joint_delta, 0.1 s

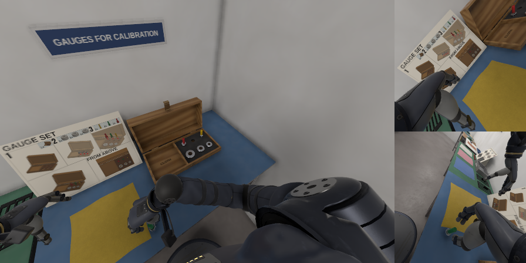R joints 21 13 -57 127 34 -88 -7, 289 71 95, 0 0 -100, 17 99 0, 32, tips 15 23 124, 23 70 125, 7 70 125, -10 40 66, -22 39 59. L joints 42 89 -60 133 52 -47 44, 419 316 153, 0 0 -100, -97 23 0, 96, tips 15 12 123, 21 -105 125, 4 -107 126, -13 -107 122, -28 -105 102. Torso joints 790. Base. Camera 123 -36 644, 64 -32 -70, -45 -89 0

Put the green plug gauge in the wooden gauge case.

R497503499494498509495499t500500500i500500500m500500500r500500500l501500500 Lt500499500i500499500m500500500r500500500l500500500 B500500500
